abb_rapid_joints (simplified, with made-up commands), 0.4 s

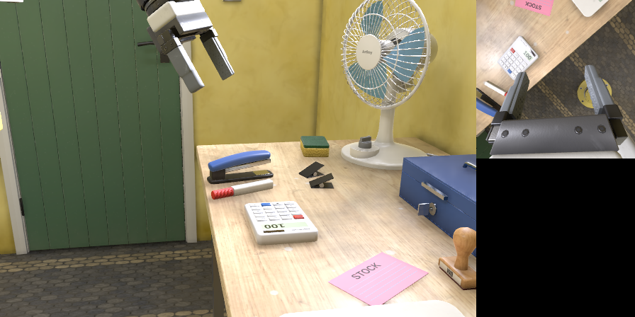R joints 1 1 136 -44 19 -106, 483 -51 278, 45 -24 -86, -57 -82 -7, 68. Camera 437 -625 352, 14 94 -30, 99 -14 0
MoveAbsJ [1.2,1.5,136.5,-44.1,19.1,-106.0], v10, fine, tool0;
g_MoveTo 68.0;

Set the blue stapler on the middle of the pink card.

MoveAbsJ [-13.1,11.1,129.7,-43.7,20.0,-104.3], v300, fine, tool0;
